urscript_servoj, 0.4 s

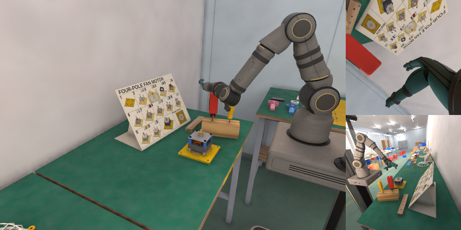R joints -23 20 -4 130 68 -77 -117, 481 -70 284, 14 -99 1, 99 14 2, 81, tips 12 -11 103, 18 90 104, 3 90 106. Torso joints 590. Base. Camera 139 938 577, 44 -80 -40, -87 -49 1
servoj([-0.4014, 0.3509, -0.0693, 2.2615, 1.1825, -1.3464, -2.0355])
rq_move(0)
set_thumb([0.012, -0.011, 0.103])
set_index([0.018, 0.090, 0.104])
set_middle([0.003, 0.090, 0.106])
set_torso([0.590])
set_base([0.000, 0.000, 0.0000])

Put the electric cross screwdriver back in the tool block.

halt
